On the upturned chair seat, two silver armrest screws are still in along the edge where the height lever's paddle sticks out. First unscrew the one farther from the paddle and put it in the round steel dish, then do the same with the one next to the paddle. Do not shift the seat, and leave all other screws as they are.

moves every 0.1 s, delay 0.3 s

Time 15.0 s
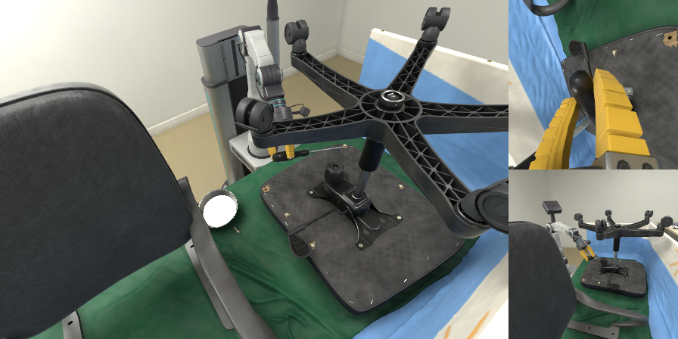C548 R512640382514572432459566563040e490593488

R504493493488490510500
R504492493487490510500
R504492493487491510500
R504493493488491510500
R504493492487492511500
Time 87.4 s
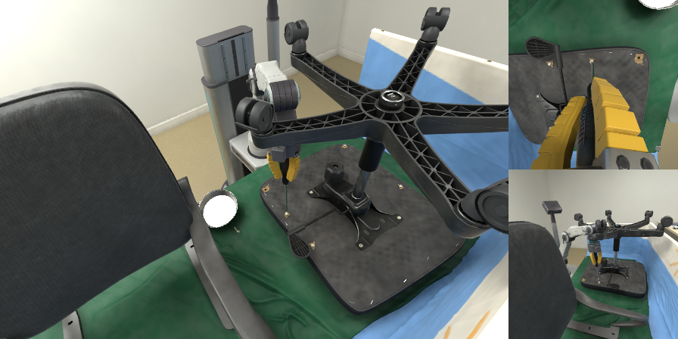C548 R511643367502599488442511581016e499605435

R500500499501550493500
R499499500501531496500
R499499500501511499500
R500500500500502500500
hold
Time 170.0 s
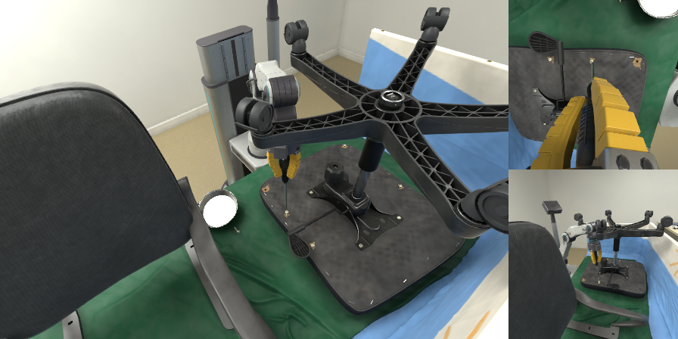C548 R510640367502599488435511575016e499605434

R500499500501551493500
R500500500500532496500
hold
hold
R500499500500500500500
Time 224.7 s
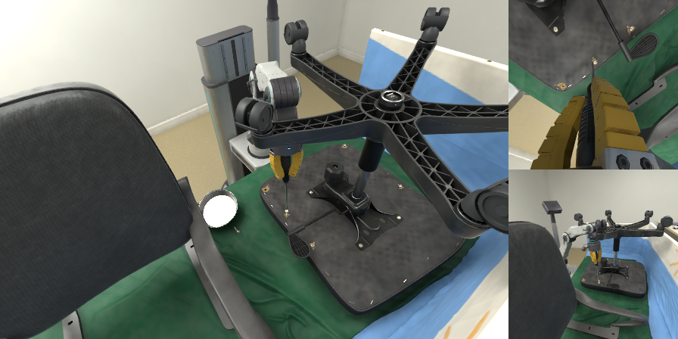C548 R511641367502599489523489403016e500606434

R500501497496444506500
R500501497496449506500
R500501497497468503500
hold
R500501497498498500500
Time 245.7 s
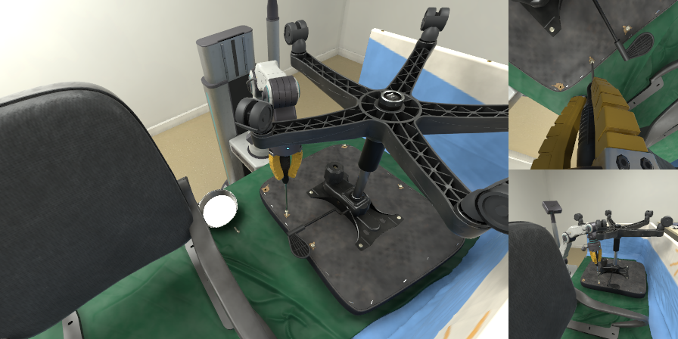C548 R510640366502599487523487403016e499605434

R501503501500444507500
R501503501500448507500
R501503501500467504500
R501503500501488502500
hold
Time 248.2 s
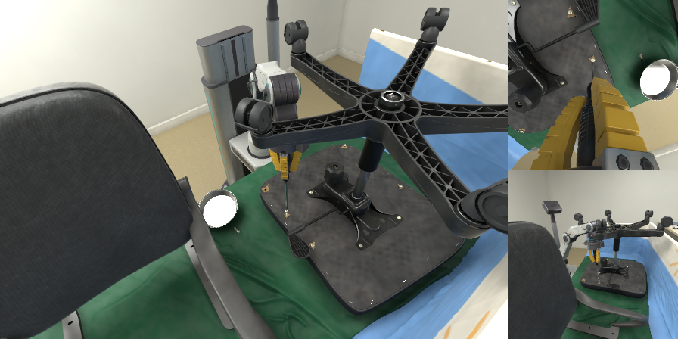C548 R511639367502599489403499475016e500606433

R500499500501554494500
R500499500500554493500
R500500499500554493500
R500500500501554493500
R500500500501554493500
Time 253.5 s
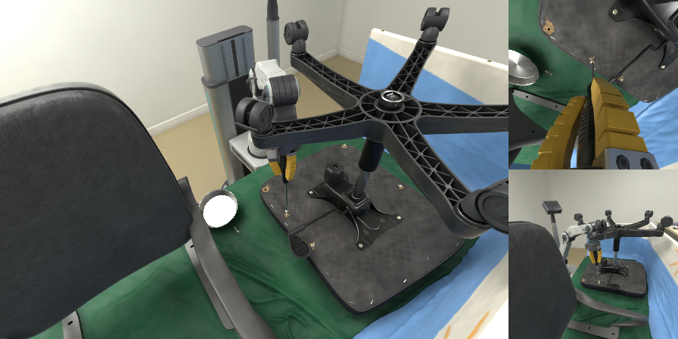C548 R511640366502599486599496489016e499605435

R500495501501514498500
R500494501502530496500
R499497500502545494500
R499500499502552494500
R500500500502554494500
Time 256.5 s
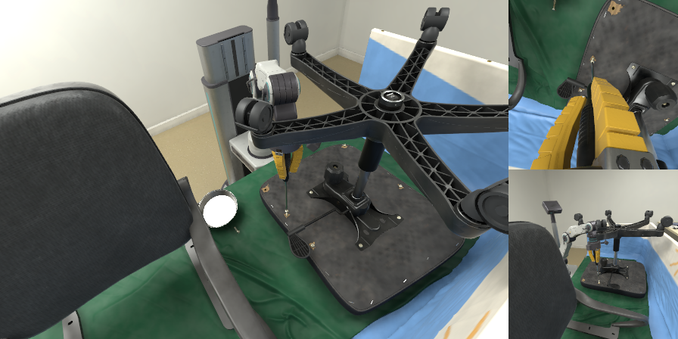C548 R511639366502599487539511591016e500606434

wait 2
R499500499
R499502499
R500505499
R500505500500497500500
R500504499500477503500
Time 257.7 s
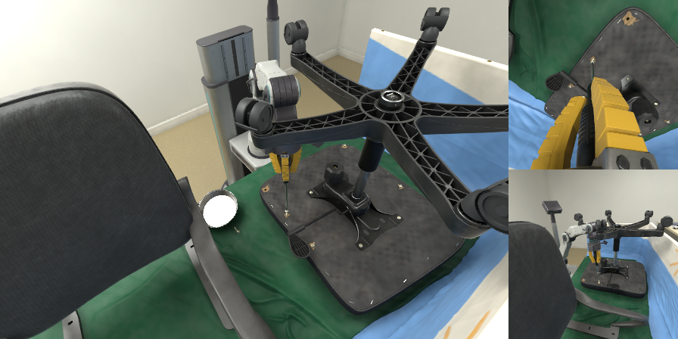C548 R511640366502599487497513599016e500605434

R500502500500444507500
R500502500500444507500
R500502500500444507500
R500502500500444507500
R500503500500445507500
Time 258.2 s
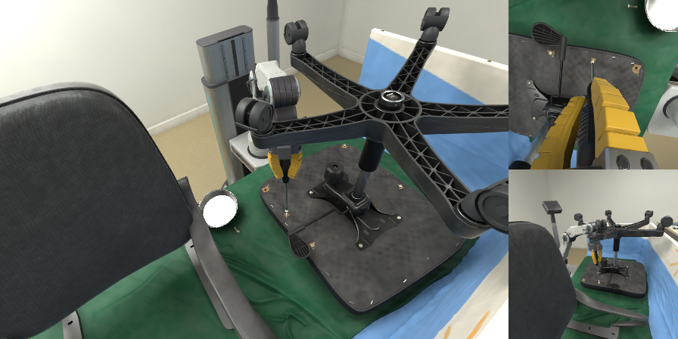C548 R511640366502599487412508548016e500605434

R500503500500445507500
R500503500501444507500
R500503500501444507500
R500503501500444507500
R500503501500445507500
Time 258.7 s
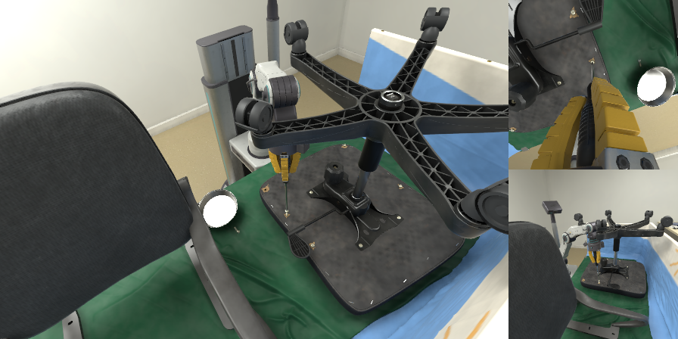C548 R510640366502599488414495449016e500606434

R500503501500445507500
R500503501500444507500
R500503501500444507500
R500503500500444507500
R500503500500445507500
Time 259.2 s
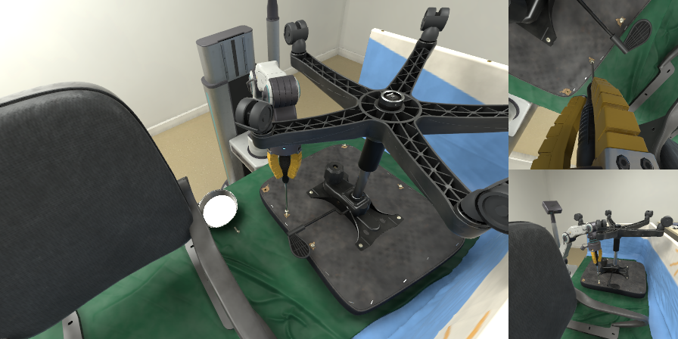C548 R510640366502599487501487401016e500606434

R500503500499445507500
R500503500499444507500
R500503500499448507500
R499503500500468504500
R499503500501488502500
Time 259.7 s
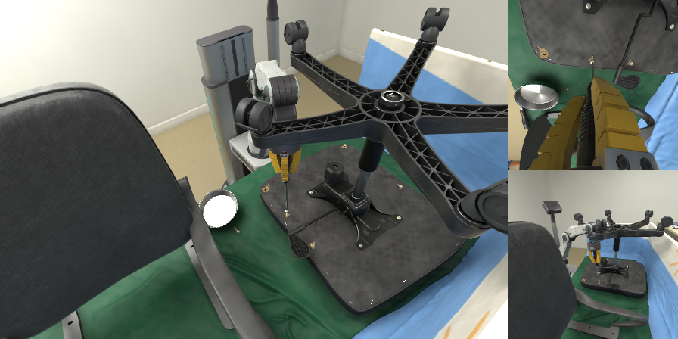C548 R511640366502599486587491452016e499605435

hold
R499503499501500500500
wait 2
R499498500501506499500
R499494500501514498500
R499494500502530496500
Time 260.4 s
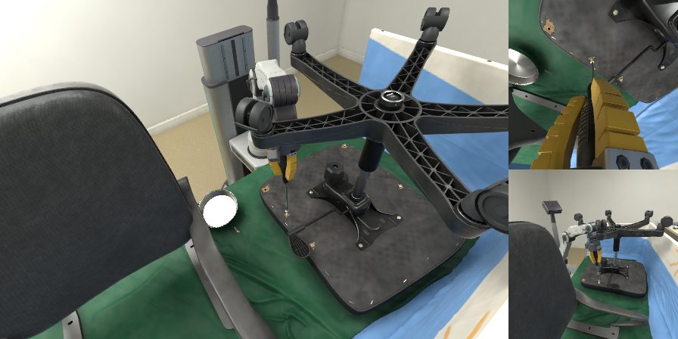C548 R511640366502599486599496489016e499605435

R500497501502546494500
R500500500502553494500
R500500500502553494500
R500500500502554494500
R500499500502554494500
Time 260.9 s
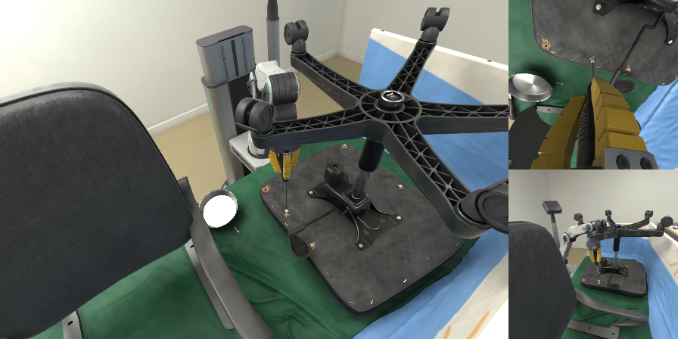C548 R510638366502599488585492448016e500606433

R500499500502554494500
R500500500502554494500
R500501500502554494500
R500500500501554494500
R500500500501554494500
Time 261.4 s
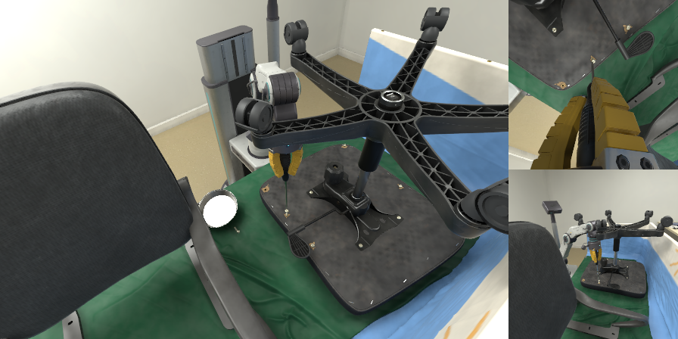C548 R510638366502599489500489401016e500607432

R500500500501554494500
R501500500501554494500
R501499500501554494500
R500499500501554494500
R500500500501554494500
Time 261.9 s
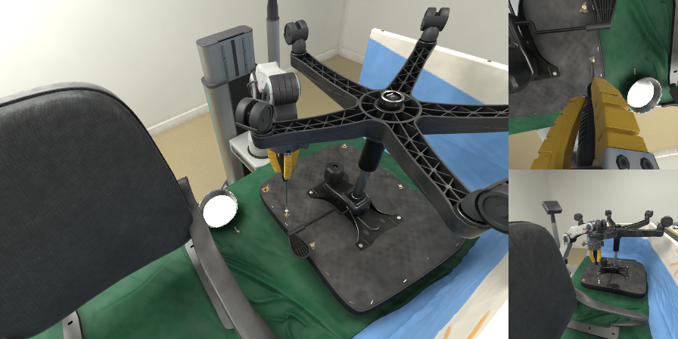C548 R510638366502599489421495439016e500607432

R500500500501554494500
R500500500501554494500
R500500499500554493500
R500499499500554493500
R500499500501554493500
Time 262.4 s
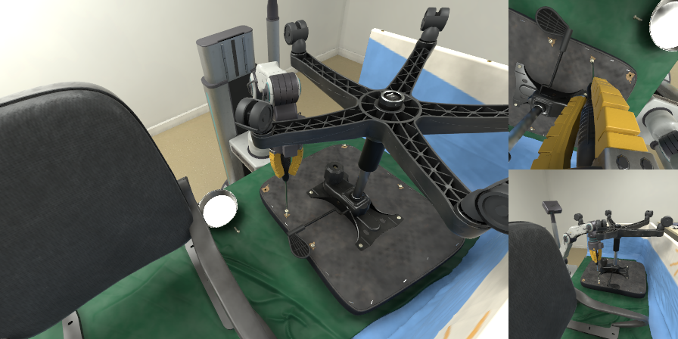C548 R511638366502599489411507545016e500607432

R500500500501554493500
R499500500501554493500
R499499500501550493500
R500500500500532496500
R500500500
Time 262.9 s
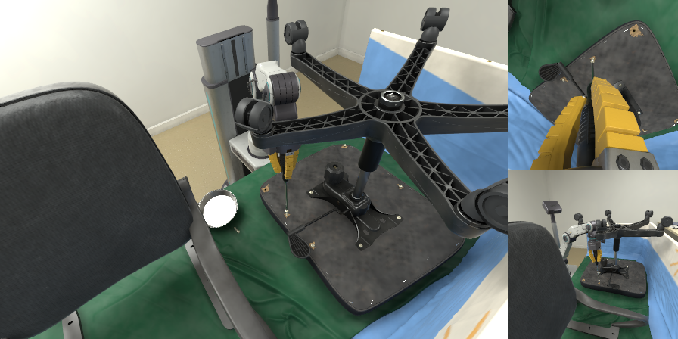C548 R511638366502599487492513599016e500606433

hold
R500500500500500500500
R500500500
hold
R500501500
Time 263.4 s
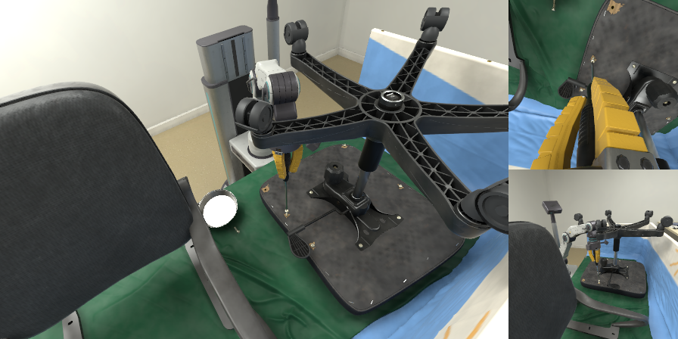C548 R511638366502599486540512591016e500605434

R500503500
R500505499
R500506499500496501500
R500504499500477503500
R500503500500457506500
R500503499500447507500
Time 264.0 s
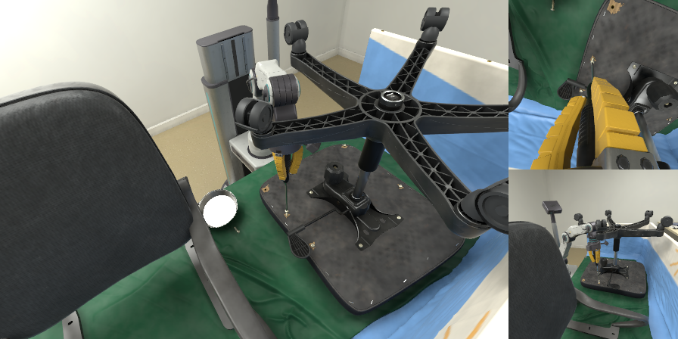C548 R511640366502599487539511591016e499605435

R500503500500445507500
R500503500500444507500
R500503500500444507500
R500503499500444507500
R500503500500444507500
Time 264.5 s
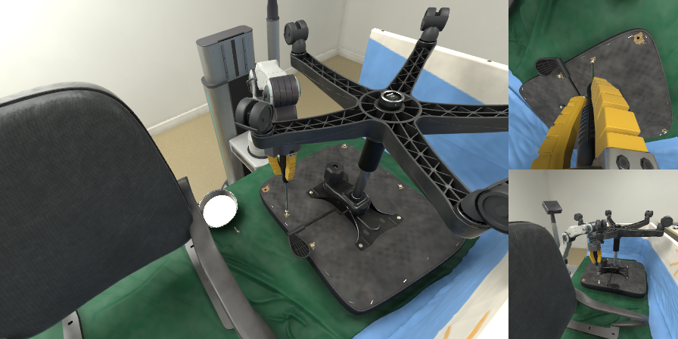C548 R511640366502599487458513590016e500605435

R500503500501444507500
R500503500501444507500
R500503500501445507500
R500503501500445507500
R500503501500444507500
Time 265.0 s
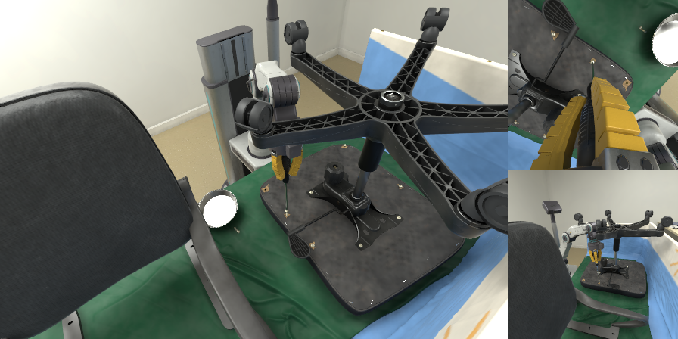C548 R511640366502599488400503508016e500605434

R500503500500444507500
R501503500501444507500
R501503500500444507500
R500503501500444507500
R500503501500444507500
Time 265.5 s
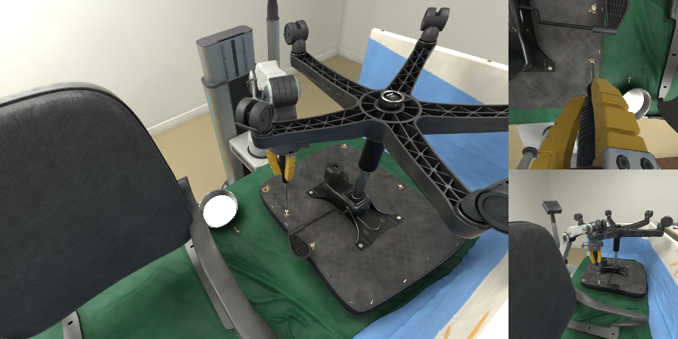C548 R511640366502599487442491419016e500605434

R500503501500444507500
R500503500500445507500
R500503500500445507500
R500503500499444507500
R500503501499444507500
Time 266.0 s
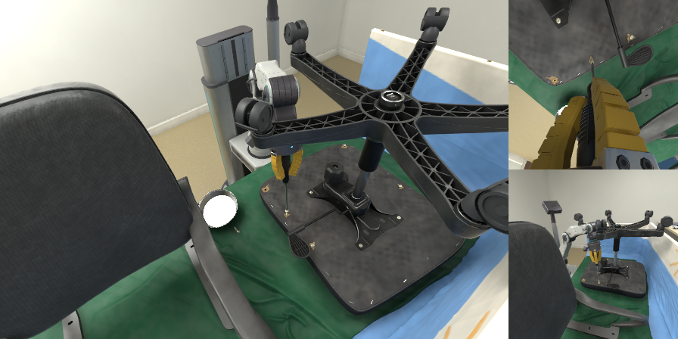C548 R511640366502599487542487410016e499605434

R500503500499448507500
R500503500500467505500
R500503500501488502500
hold
hold
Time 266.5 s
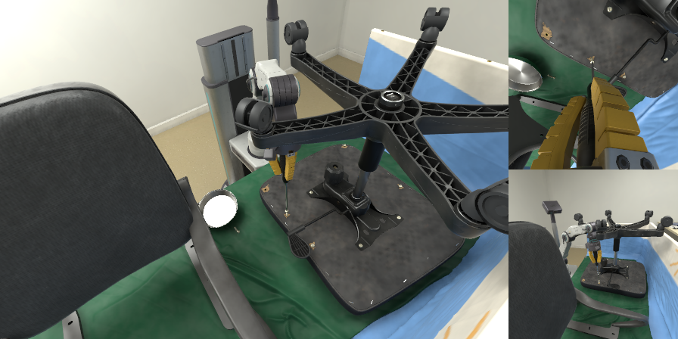C548 R511640366502599486599496484016e499605435

R500497500
R500492501501501500500
R501490503499509498500
R503493505496518496500
R505498506495525494500
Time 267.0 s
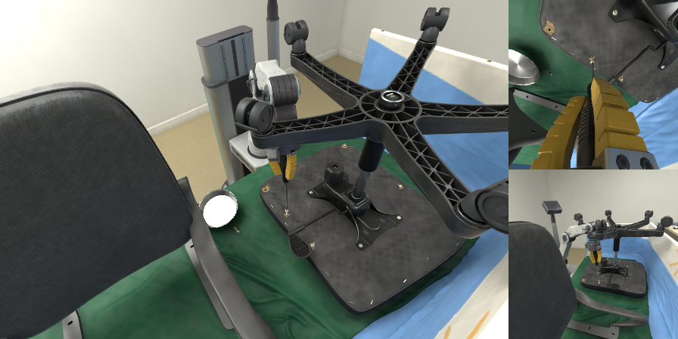C548 R511639366502599487599496488016e500605434

R507502507494530492500
R507505507494533490500
R507505508495533489500
R508505507495532488500
R508504507495532487500
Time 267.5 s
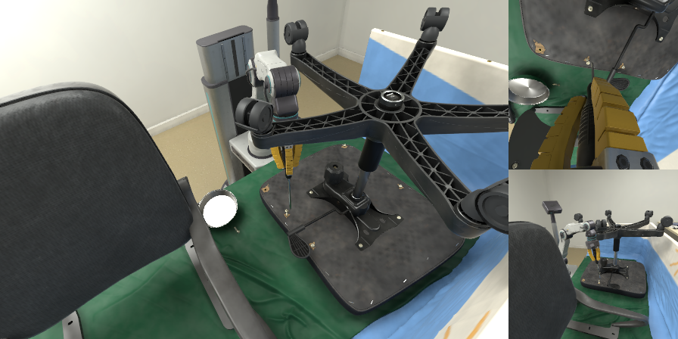C548 R513638369504597477585484450016e499601443

R508505507496532486500
R508506507496531485500
R508513507496531484500
R508519508496530483500
R508521508497526484500
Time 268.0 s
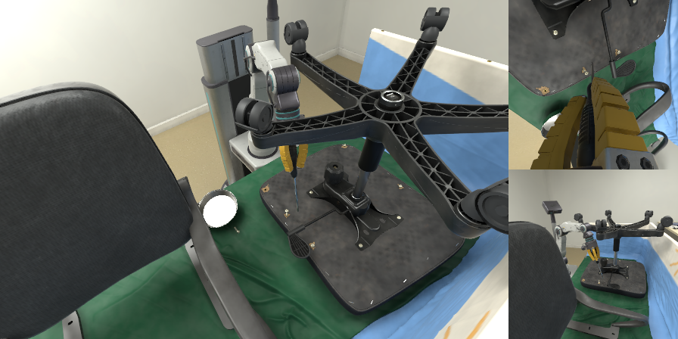C548 R517641373509593464535463414016e497595457

R507519507497522485500
R505515505498517488500
R503511505499512491500
R500510508501507496500
R498512513505502500500
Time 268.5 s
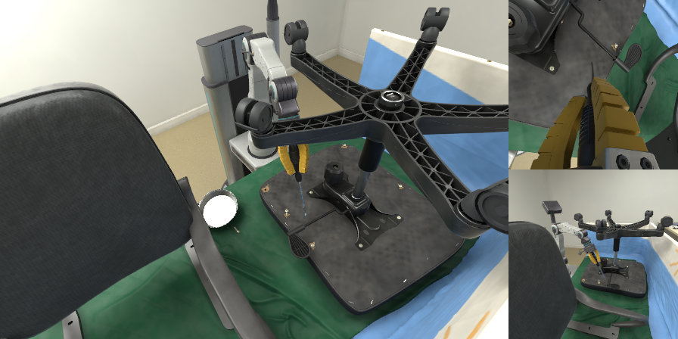C548 R521651377514586451479454414016e495593469

R497515515509500502500
R496518516511500503500
R495522517514499505500
R496522516514499505500
R497520514513499504500
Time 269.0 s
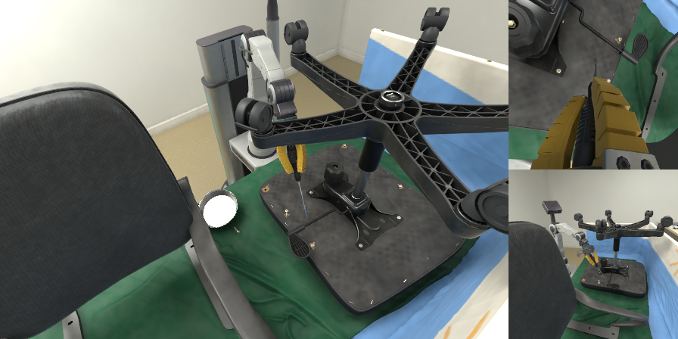C548 R520655382514586451469457415017e493593475

R497520513513499504500
R497520512513499504500
R497520511513499504500
R498520510512500504500
R497520509511500504500
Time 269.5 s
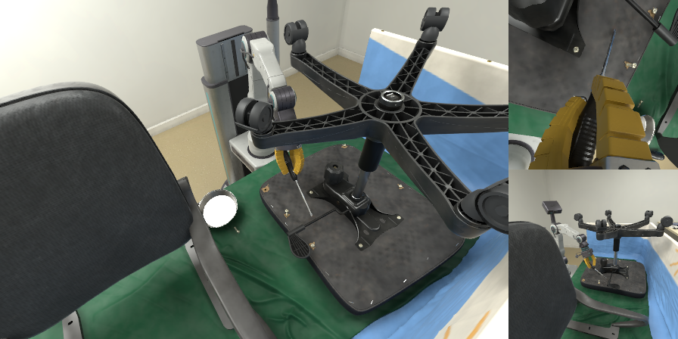C548 R518665390509594468471472408022e494593472

R498520508510499503500
R498518506509499503500
R498516504507500502500
R499514503505500502500
R499509502
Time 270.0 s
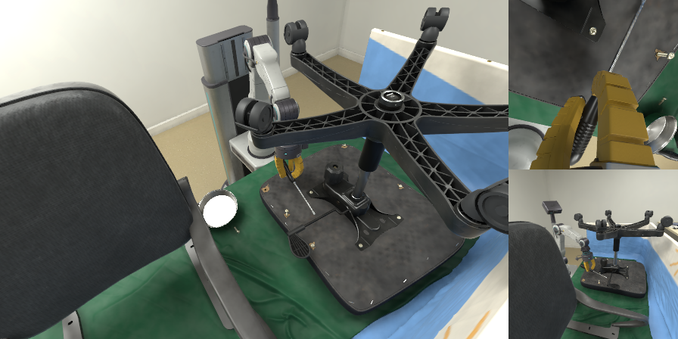C548 R517675395504599485473487405025e496594465

hold
hold
R500502495502497501500
R501503490501494501500
R503505485500491501500
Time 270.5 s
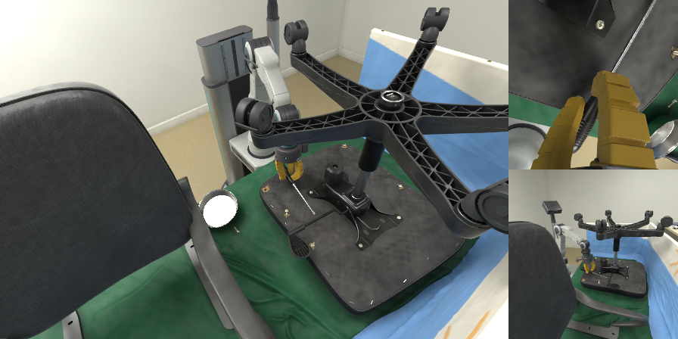C548 R517679396504599488473490404024e497594462

R504507482500488502500
R504510485502490502500
R502513490505494503500
R500512494506496503500
R499510496506497502519
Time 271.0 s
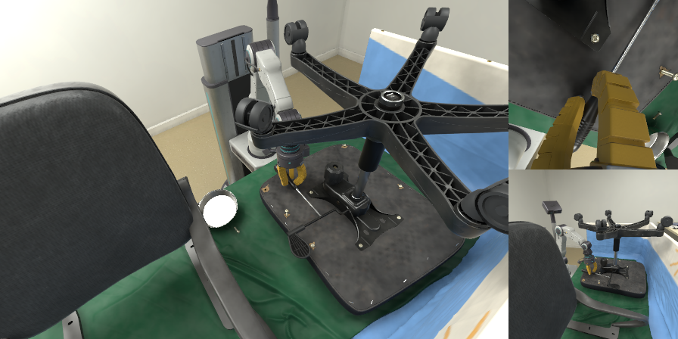C548 R519681390504599486487487402025e498595458

hold
hold
hold
hold
hold
